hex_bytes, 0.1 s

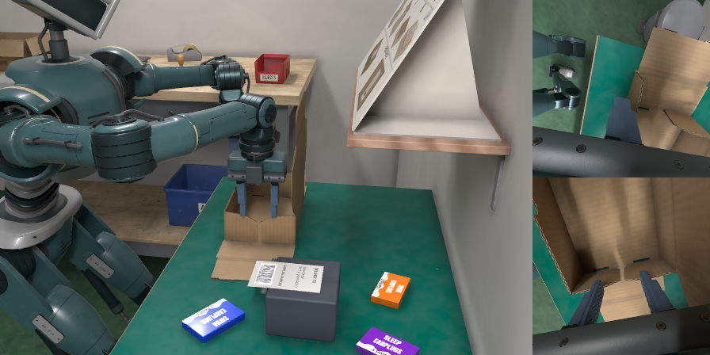R -18 492 986, 1 100 1, 99 -1 -15, 52. L -76 489 1255, 5 100 -3, 99 -5 -13, 0. Base. Camera 568, 0 39 92, 100 1 0

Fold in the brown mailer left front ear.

80080080080080080080E82987384D800800800FCF800800800
